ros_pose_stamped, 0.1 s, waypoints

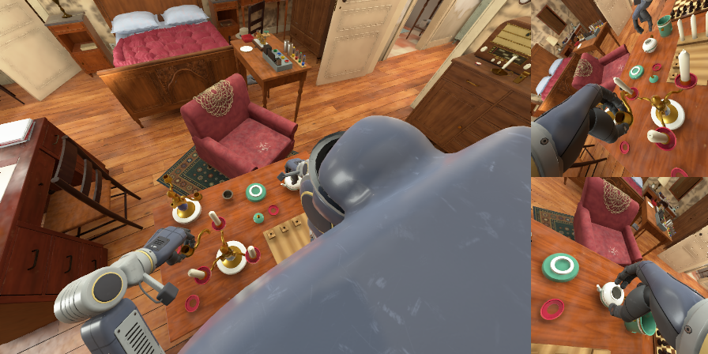R 300 -431 203, 0 0 -100, 86 -51 0, 38, tips 15 20 124, 24 74 125, 6 73 125, -10 40 66, -21 39 59. L 317 43 320, 0 -1 -100, -48 88 -1, 17, tips 15 -28 124, 25 -60 125, 5 -60 125, -10 -43 56, -22 -42 51. Base. Head -45 57. Camera 80 -50 871, 38 -38 -84, -71 -71 0
right_pose: {position: {x: 0.2998, y: -0.4313, z: 0.2030}, orientation: {x: -0.868, y: -0.497, z: 0.000, w: 0.001}}
right_gripper: {position: 0.0383}
right_thumb: {thumb_x: 0.0146, thumb_y: 0.0203, thumb_z: 0.1241}
right_index: {index_x: 0.0238, index_y: 0.0737, index_z: 0.1251}
right_middle: {middle_x: 0.0061, middle_y: 0.0734, middle_z: 0.1250}
right_ring: {ring_x: -0.0096, ring_y: 0.0399, ring_z: 0.0661}
right_little: {little_x: -0.0212, little_y: 0.0394, little_z: 0.0595}
left_pose: {position: {x: 0.3167, y: 0.0430, z: 0.3196}, orientation: {x: 0.249, y: -0.968, z: 0.004, w: 0.001}}
left_gripper: {position: 0.0174}
left_thumb: {thumb_x: 0.0145, thumb_y: -0.0278, thumb_z: 0.1237}
left_index: {index_x: 0.0246, index_y: -0.0602, index_z: 0.1254}
left_middle: {middle_x: 0.0053, middle_y: -0.0601, middle_z: 0.1249}
left_ring: {ring_x: -0.0101, ring_y: -0.0432, ring_z: 0.0557}
left_little: {little_x: -0.0220, little_y: -0.0418, little_z: 0.0507}
base: {forward: 0.0000, left: 0.0000, turn_left: 0.000}
head: {pan: -0.785, tilt: 1.001}

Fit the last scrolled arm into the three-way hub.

right_pose: {position: {x: 0.3004, y: -0.4317, z: 0.2022}, orientation: {x: -0.868, y: -0.497, z: 0.000, w: 0.002}}
right_gripper: {position: 0.0393}
right_thumb: {thumb_x: 0.0146, thumb_y: 0.0199, thumb_z: 0.1241}
right_index: {index_x: 0.0231, index_y: 0.0742, index_z: 0.1251}
right_middle: {middle_x: 0.0060, middle_y: 0.0739, middle_z: 0.1248}
right_ring: {ring_x: -0.0097, ring_y: 0.0399, ring_z: 0.0661}
right_little: {little_x: -0.0211, little_y: 0.0395, little_z: 0.0595}
left_pose: {position: {x: 0.3449, y: 0.1138, z: 0.3096}, orientation: {x: 0.252, y: -0.968, z: -0.001, w: 0.000}}
left_gripper: {position: 0.0033}
left_thumb: {thumb_x: 0.0185, thumb_y: -0.0551, thumb_z: 0.1144}
left_index: {index_x: 0.0208, index_y: -0.0425, index_z: 0.1183}
left_middle: {middle_x: 0.0052, middle_y: -0.0491, middle_z: 0.1199}
left_ring: {ring_x: -0.0100, ring_y: -0.0428, ring_z: 0.0557}
left_little: {little_x: -0.0215, little_y: -0.0416, little_z: 0.0509}
base: {forward: -0.0002, left: -0.0003, turn_left: 0.000}
head: {pan: -0.780, tilt: 1.000}
